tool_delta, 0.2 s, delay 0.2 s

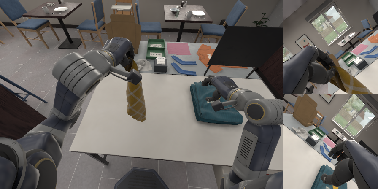R 290 409 337, -3 91 40, -7 -40 91, 52, tips 15 13 124, 21 80 126, 4 80 125, -13 81 122, -27 83 109. L -45 268 372, 18 82 55, -25 57 -78, 0, tips 16 -44 122, 21 -57 125, 5 -55 125, -12 -51 122, -28 -53 109. Base. Head 5 52. Camera 1560, 0 79 61, 100 0 0

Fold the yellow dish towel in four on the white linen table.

R500500500500500500501t500500500i500501500m500500500r500500500l500501500 L500500500500500500501t502487494i499512495m500504498r500499500l500500500 B500500500
